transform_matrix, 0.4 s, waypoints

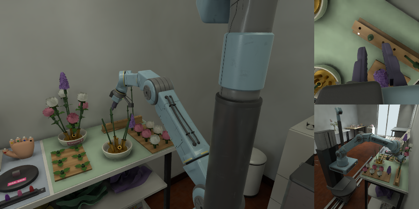R 778 4 145, 36 30 -88, 64 -77 0, 23. Base. Camera -179 392 534, 76 -55 -35, -59 -81 0
matrix: 0.676 0.642 0.361 0.778 0.568 -0.767 0.298 0.004 0.468 0.004 -0.884 0.145; gripper: 0.023
base: 0.000 0.000 0.000

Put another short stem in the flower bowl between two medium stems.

matrix: 0.676 0.642 0.362 0.796 0.568 -0.767 0.298 0.013 0.469 0.004 -0.883 0.118
